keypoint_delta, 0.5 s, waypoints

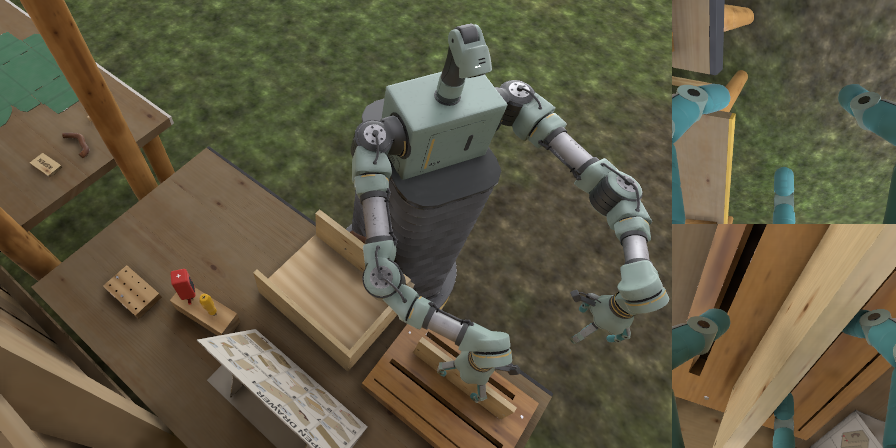R 357 1256 306, 0 100 0, -63 0 -78, 89, tips 0 -53 146, 45 26 147, -46 26 147. L 677 1178 408, 0 100 0, -4 0 100, 90, tips 0 53 147, 46 -26 147, -46 -26 146. Base. Camera 2141, 2 86 52, 100 -2 0

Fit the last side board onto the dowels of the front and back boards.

R500557502505499504500501497t500500500i500500500m500500500 L500499501501502494499500503t500500500i500500499m500500500 B500500500
